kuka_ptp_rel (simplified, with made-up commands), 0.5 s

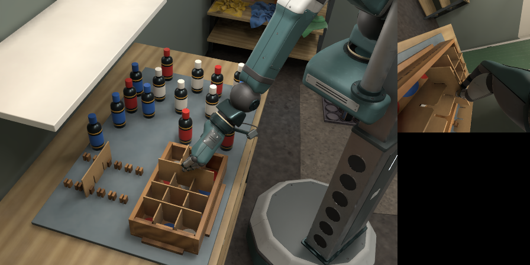R joints -86 46 104 -22 -43, 119 642 928, 43 33 -84, -48 87 9, 0, tips 15 37 125, 17 50 125, 6 45 62. Torso joints 698. Base. Camera -409 1058 1690, 55 -47 -69, -62 -78 4

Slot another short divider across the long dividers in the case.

PTP_REL {A1 0.03, A2 0.30, A3 0.10, A4 -0.41, A5 -0.02}
